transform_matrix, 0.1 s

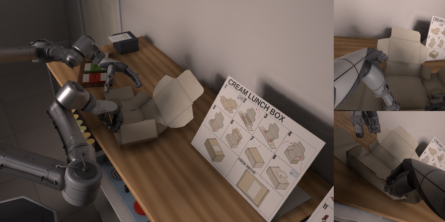R 564 -59 59, 11 1 -99, 99 7 11, 0, tips 17 43 134, 24 57 136, 6 57 135, -12 55 131. L 651 87 123, 6 -70 -71, -97 -21 13, 104, tips 7 21 127, 25 -122 129, 7 -122 130, -11 -123 126. Base. Camera 418 -1110 920, 26 75 -60, 94 -33 0
right matrix: -0.075 0.991 0.107 0.564 0.997 0.075 0.007 -0.059 -0.001 0.107 -0.994 0.059; gripper: 0.000; thumb: 0.017 0.043 0.134; index: 0.024 0.057 0.136; middle: 0.006 0.057 0.135; ring: -0.012 0.055 0.131
left matrix: 0.244 -0.968 0.058 0.651 -0.677 -0.213 -0.704 0.087 0.694 0.132 -0.708 0.123; gripper: 0.104; thumb: 0.007 0.021 0.127; index: 0.025 -0.122 0.129; middle: 0.007 -0.122 0.130; ring: -0.011 -0.123 0.126
base: 0.000 0.000 0.000

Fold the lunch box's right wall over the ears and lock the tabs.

right matrix: -0.075 0.996 0.043 0.572 0.997 0.075 0.010 -0.060 0.007 0.043 -0.999 0.057; thumb: 0.017 0.075 0.119; index: 0.021 0.038 0.126; middle: 0.006 0.052 0.132; ring: -0.011 0.049 0.129
left matrix: 0.263 -0.963 0.050 0.675 -0.692 -0.225 -0.686 0.088 0.672 0.146 -0.726 0.126; thumb: 0.007 0.022 0.126; index: 0.025 -0.121 0.130; middle: 0.007 -0.122 0.131; ring: -0.011 -0.122 0.127
